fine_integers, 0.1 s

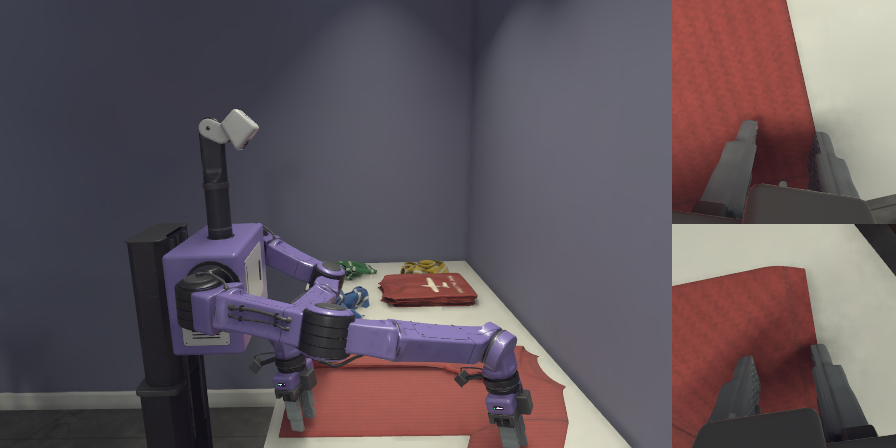R 697 -329 831, 21 -14 -97, -54 -84 0, 41. L 264 -227 830, 15 -7 -99, -43 -90 0, 40. Base. Camera 371 -1097 1456, -2 98 -21, 100 1 -3
69673,-32908,83055,29226,-8521,3760,4070,26448,-22729,82963,30168,-6750,2575,4015,0,0,0

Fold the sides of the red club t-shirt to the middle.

69876,-32968,82329,29215,-8528,3830,4070,26361,-22721,82247,30149,-6761,2600,4015,-1,0,-1
